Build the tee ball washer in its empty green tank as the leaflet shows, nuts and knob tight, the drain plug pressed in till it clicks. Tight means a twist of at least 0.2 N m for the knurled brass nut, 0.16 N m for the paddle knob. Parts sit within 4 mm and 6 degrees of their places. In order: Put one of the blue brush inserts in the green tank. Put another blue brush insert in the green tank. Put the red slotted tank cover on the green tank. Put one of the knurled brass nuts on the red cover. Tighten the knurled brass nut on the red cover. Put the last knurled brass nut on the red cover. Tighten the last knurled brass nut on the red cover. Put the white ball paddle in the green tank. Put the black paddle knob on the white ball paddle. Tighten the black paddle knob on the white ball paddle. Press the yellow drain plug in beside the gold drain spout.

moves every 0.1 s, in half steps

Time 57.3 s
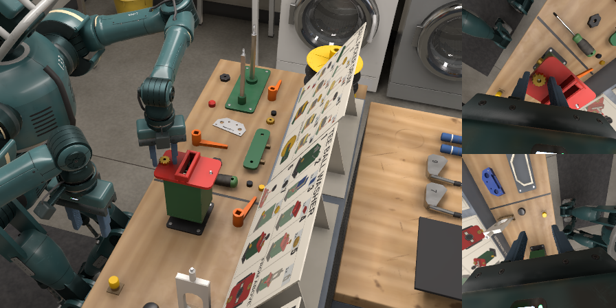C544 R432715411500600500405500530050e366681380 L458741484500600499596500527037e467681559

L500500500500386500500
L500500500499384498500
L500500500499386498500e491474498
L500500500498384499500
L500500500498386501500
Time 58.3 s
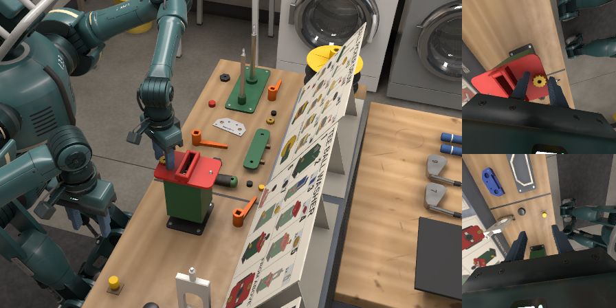C544 R432715411500600500405500530050e366681380 L458741484500600500430500572037e462669557

L502500499500466500500
hold
L500500500500500500463
hold
hold
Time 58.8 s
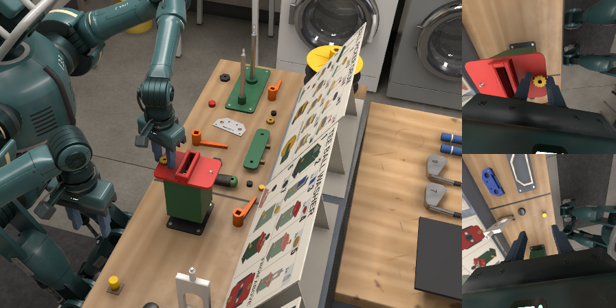C544 R432715411500600500405500530050e366681380 L458741484500600501420500560027e461668556

hold
L502500499500504500500
L501500498500538500500
L501500498500582500500
L501500498500608500500
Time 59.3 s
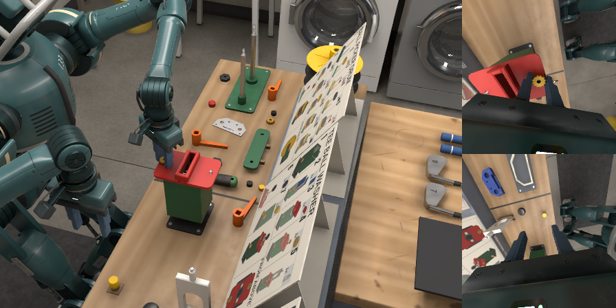C544 R432715411500600500405500530050e366681380 L458741484501600501440500580025e462670557

L501500498500616500500
L501500498500618500500
L501500498500616500500
L501502498501616502500e507518502
L501502498501616502500
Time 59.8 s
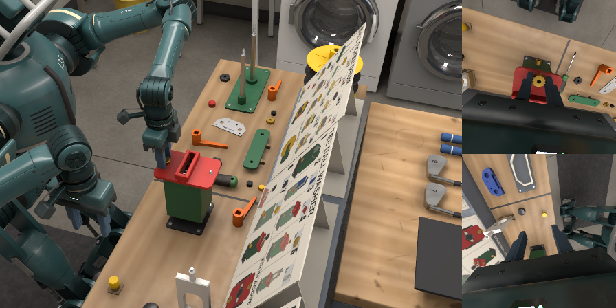C544 R432715411500600500405500530050e366681380 L458741484501600499528500596025e465676558

L501502498500616500500
L501502498500618500500
L501502498500618500500
L501502498500616500500
L501502496500616500500
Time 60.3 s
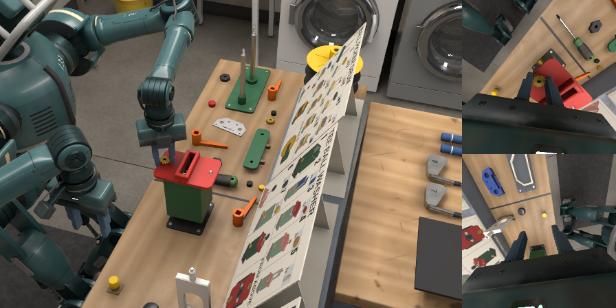C544 R432715411500600500405500530050e366681380 L458741484500600499599500514025e467682559

L501502496500618500500
L501502496500618500500
L499502498500616500500e503514497
L499502498501616502500
L499502498502618501500
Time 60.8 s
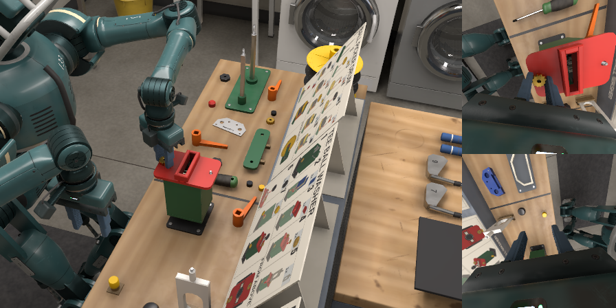C544 R432715411500600500405500530050e366681380 L458741484500600499570500429025e468686559

L499504498501616502500
L499504498502618501500
L499504498502616501500
L499504498502616501500e501508496
L499504498502618501500
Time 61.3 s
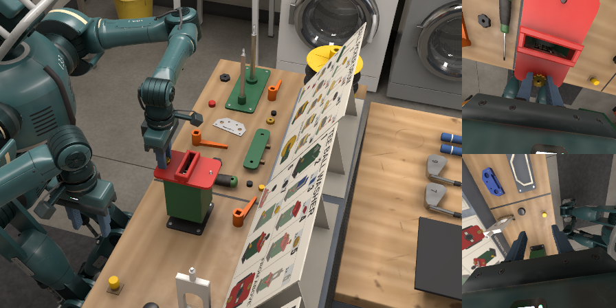C544 R432715411500600500405500530050e366681380 L458741484500600500474500403025e469690558

L499504498502618501500
L499504498502616501500
L499504498502612499500
L499504498502580499500
L499504498502536499500
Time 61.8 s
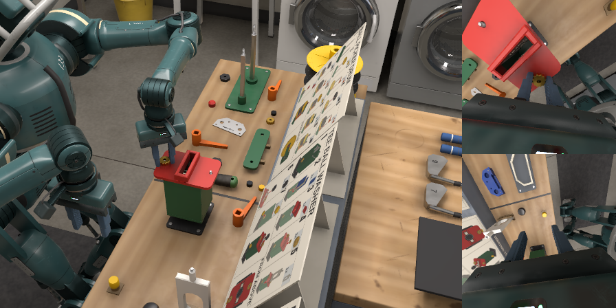C544 R432715411500600500405500530050e366681380 L458741484500600500403500474025e469693558

hold
hold
L500500500500500500500
hold
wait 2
L500500500500500500512
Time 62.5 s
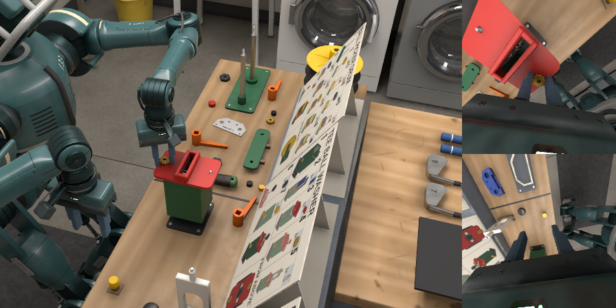C544 R432715411500600500405500530050e366681380 L458741484500600500403500478026e469693558

hold
hold
hold
hold
L500502500500474500500
L499504498500432500500
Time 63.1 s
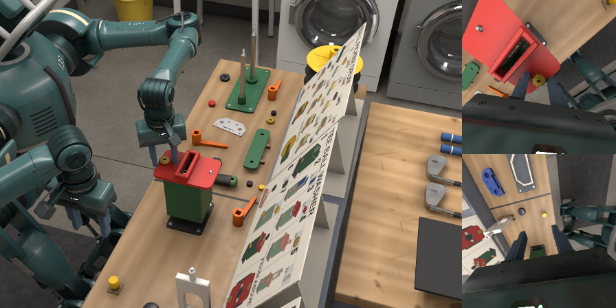C544 R432715411500600500405500530050e366681380 L458741484500600500404500471037e469693558

L499504498499400498500
L502504499499392498500
L504504499500390500500
L504504499500388500500e498488501
L504504499499388498500
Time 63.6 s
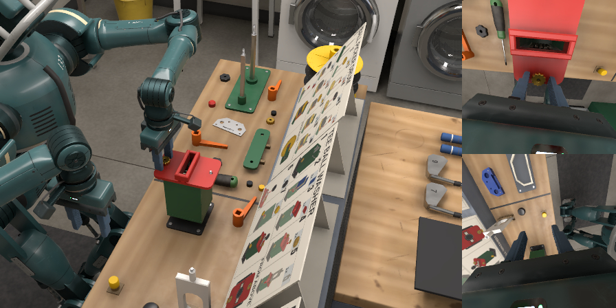C544 R432715411500600500405500530050e366681380 L457741484499600500458500409037e469691558

L504504499499390498500
L504504499500390500500
L504504501502388499500e497482503
L502504501502388499500
L501504502501390498500
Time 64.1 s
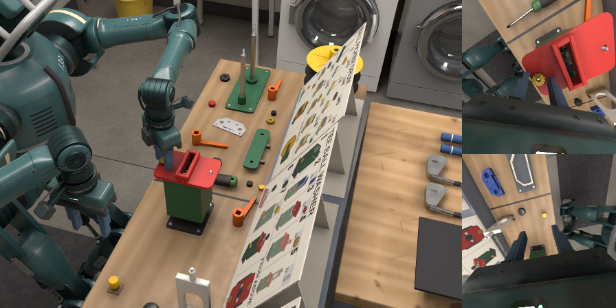C544 R432716411500600500405500530050e366682380 L458741483499600499554500416037e468687559

L501504502502390499500
L500504500500390500500
L502504499500388500500
L501504502500390500500
L501504502500390500500e494478502
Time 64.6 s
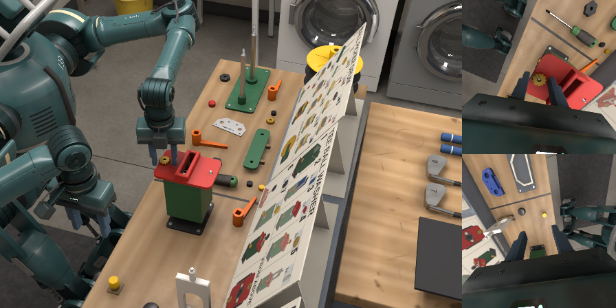C544 R432715411500600500405500530050e366681380 L458741484500600500600500509038e467684559

L502504499499390498500
L501504498500390500500
L501504498499390498500
L501502498499390498500
L501504498499390498500
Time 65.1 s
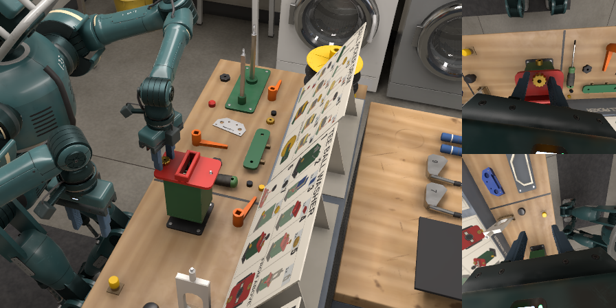C544 R432715411500600500405500530050e366681380 L458741484500600500555500583037e466678558

L504502499499388498500
L504502499499390498500e491474496
L502502499499390498500
L500502500500390500500
L500502500500416500500
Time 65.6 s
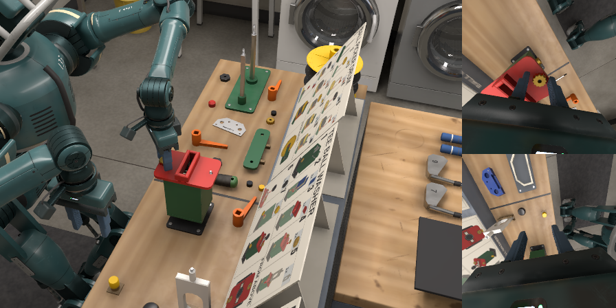C544 R432715411500600500405500530050e366681380 L458741484501600500451500587037e463672557

L500502500500460500500
L500502500500490500500
L500502500500500500463
hold
hold
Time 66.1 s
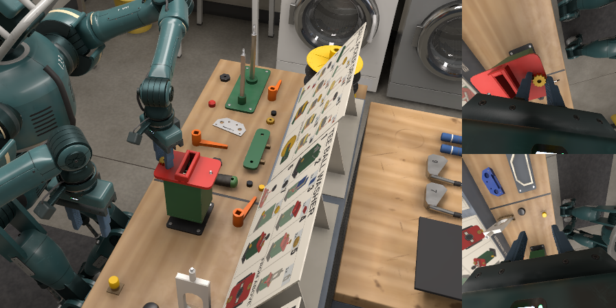C544 R432715411500600500405500530050e366681380 L458741484500600500436500577026e463671557

hold
hold
L501502498500528500500
L501502498500570500500
L501502498500602500500
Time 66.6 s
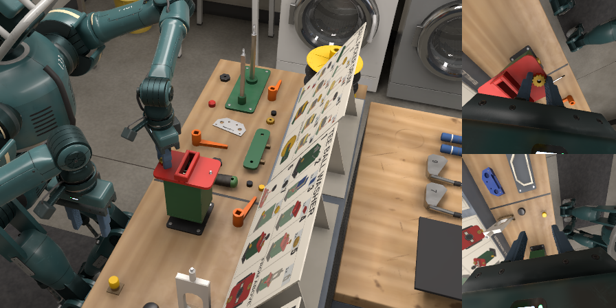C544 R432715411500600500405500530050e366681380 L458741484501600500463500593026e464673558

L501502498500610500500
L501504498500612500500
L501504498500612500500e506518500
L501504498500612500500
L501504498502610501500
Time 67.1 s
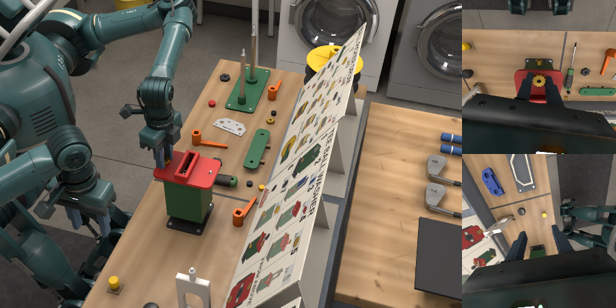C544 R432715411500600500405500530050e366681380 L458741484500600499549501587026e466678559

L501504498502610499500
L501504498500612500500
L501504498500612500500
L501504498500612500500
L501504498500612500500
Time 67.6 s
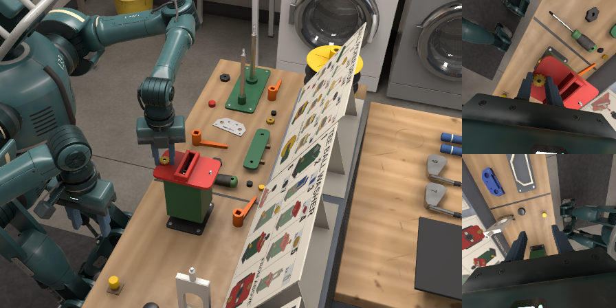C544 R432715411500600500405500530050e366681380 L458741484500600499600500497026e467684559

L501504498500612500500
L499504498501612502500
L499504498501612502500e501508498
L499504498501610502500
L499504498501610502500
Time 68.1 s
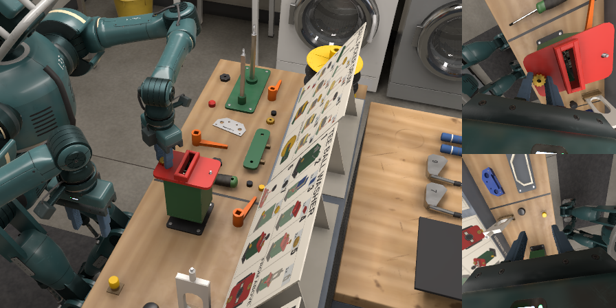C544 R432715411500600500405500530050e366681380 L458741484500600500553500415026e468687559

L499504498502612501500
L499504498502612501500
L499504498502612501500
L499504498502614501500
L499504498501598502500
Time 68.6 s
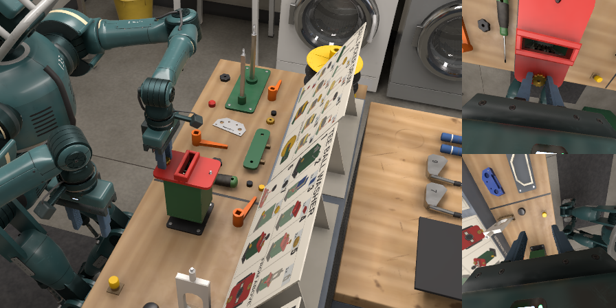C544 R432715411500600500405500530050e366681380 L458741484500600500468500405026e469691558

L499504498501568502500
L498504499500544500500
L498504499502528499500
L498504499502518499500
hold
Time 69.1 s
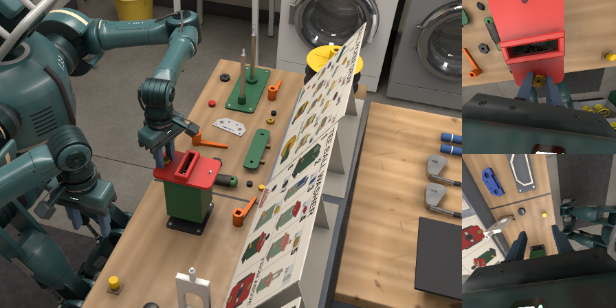C544 R432715411500600500405500530050e366681380 L458741484500600500437500423025e469692558

hold
L500500500500500500500
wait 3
L500500500500500500514
hold
hold
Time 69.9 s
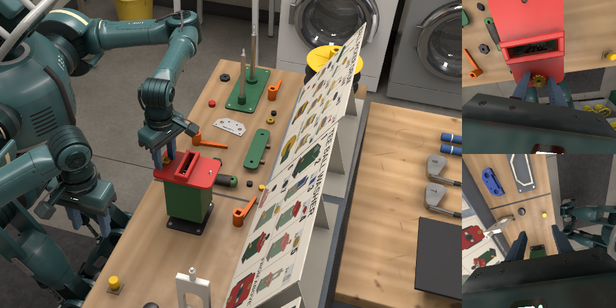C544 R432715411500600500405500530050e366681380 L458741484500600500436500423039e469692558

hold
hold
hold
L507478511501502502507
L517460526
L542468555500502500500
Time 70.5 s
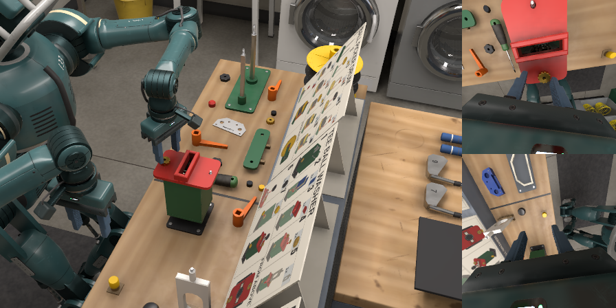C544 R432715410500600500405500530050e366681380 L461736487500600500435500424046e469690560

L561488579500500500500
L570502591500490500500
L570508591500474500500
L567518586500450500500
L560524577500428500500
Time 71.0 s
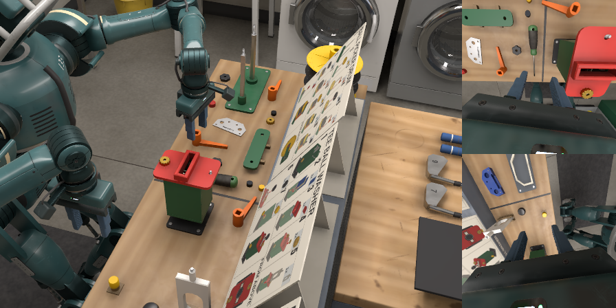C544 R432715411500600500405500530050e366681380 L479738510499600500457499410046e467693582

L552528569500412500500e484508556
L545528560502406499500e485506545
L544528554502406499500e487508537
L544530554500406500500e486512539
L542530555499406498500
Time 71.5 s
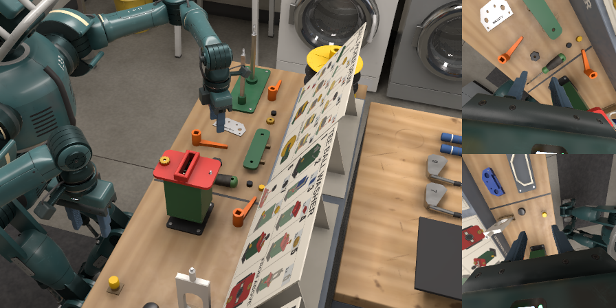C544 R432715411500600500405500530050e366681380 L490745524499600500532500405046e463696594

L542530555499406498500
L542530555500406500500
L544530554500406500500
L544530554502404499500
L542528555502404499500
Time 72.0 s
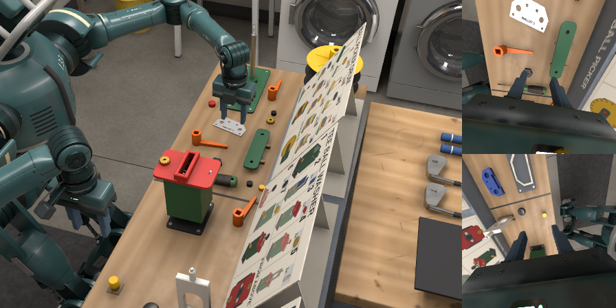C544 R432715411500600500405500530050e366681380 L503753539499600499596500471046e460700601

L541528553501406498500e492504515
L541528553499406498500
L541528553499406498500
L541530553499404498500
L541528553502406499500
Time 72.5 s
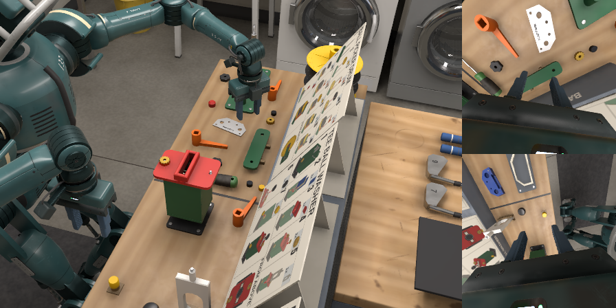C544 R432715411500600500405500530050e366681380 L512760552500600499588500547046e458702605

L541528553502406499500
L541528553501406498500
L541528553499404498500
L541526553499404498500e506504492
L539528552501406498500
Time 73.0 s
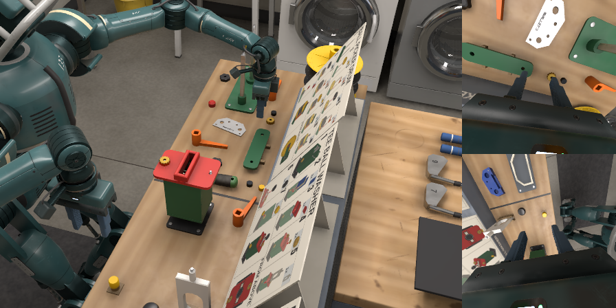C544 R432715411500600500405500530050e366681380 L525768567500600500513500599046e459705604

L539526552501410498500
L535528546500416500500
L527534532500440500500
L515542519502466499500
L506530509501486498500
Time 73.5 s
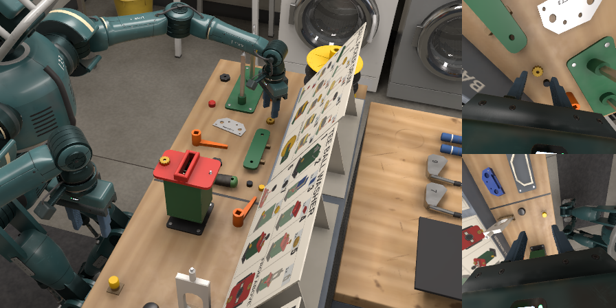C544 R432716411500600500405500530050e366681380 L532777576500600500459500591046e461709599

L501514504
hold
L500500500500500500500
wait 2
L501516496
L502534491501498502500
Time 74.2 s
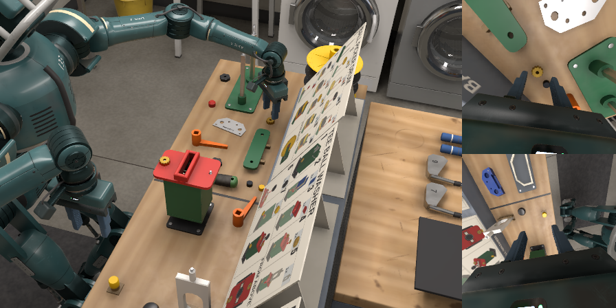C544 R432715411500600500405500530050e366681380 L532779576501600500458500591046e461710599

L502542493
L501538498
L500524500
hold
hold
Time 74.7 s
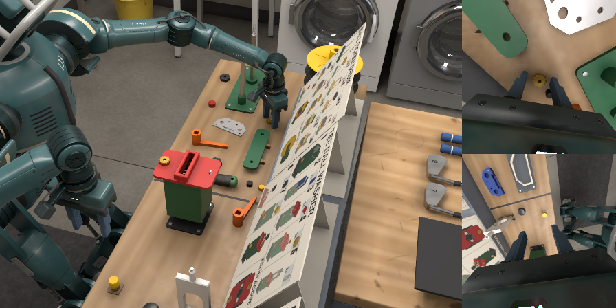C544 R432715411500600500405500530050e366681380 L532787575500600500457500590046e462714596

L500498500500500500460
L501500502500500500460
L500500500500500500460
L500500500500500500465
hold
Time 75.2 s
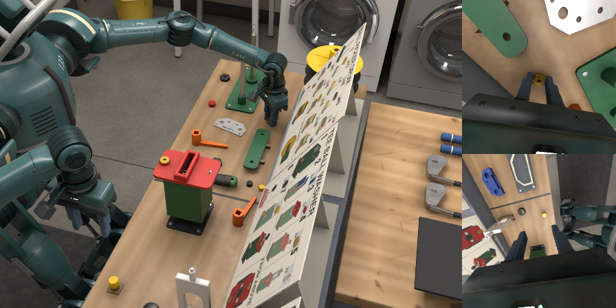C544 R432715411500600500405500530050e366681380 L532787575500600500457500590026e462714596

hold
hold
hold
L495474491500496500500
L489448476500492500500
L480436449499486498500
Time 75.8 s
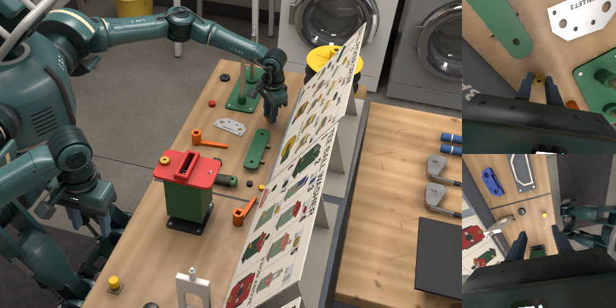C544 R432715411500600500405500530050e366681380 L531780572500600500453500588026e462711598

L470438427498480501500
L465438416498476501500
L464438414500476500500
L464440412500476500500
L463442410498476501500
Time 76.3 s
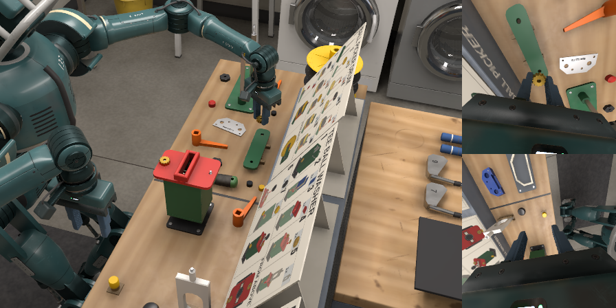C544 R432715411500600500405500530050e366681380 L522765552501600500437500578026e462704598

L461444411498476501500e512470474
L461444409500474500500
L463446409500474500500
L463446409500476500500
L463446410500476500500
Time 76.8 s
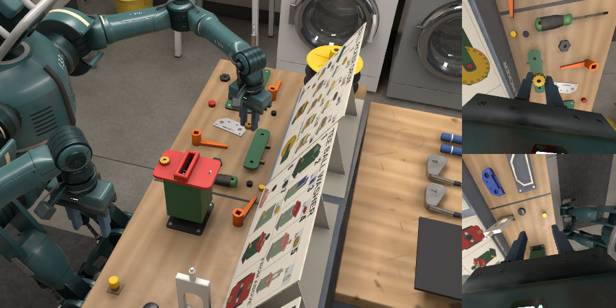C544 R432716411500600500405500530050e366681380 L511749526501600500420501560026e466697589

L461446409498476501500
L461446409498476501500
L463446409500476500500
L460452407500474500500
L459460403500474500500
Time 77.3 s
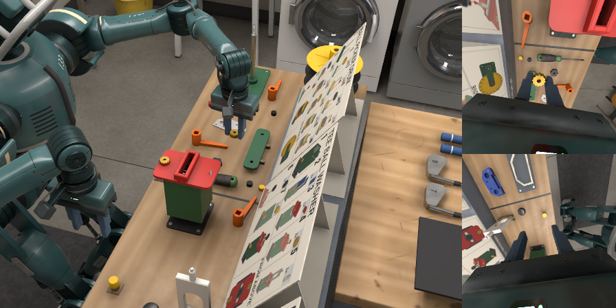C544 R432716411500600500405500530050e366681380 L501737505501600500410501543026e469690572

L459472401500476500500
L458480397500476500500e494478415
L456490400498476501500
L460498405498476499500
L471510429499484498500
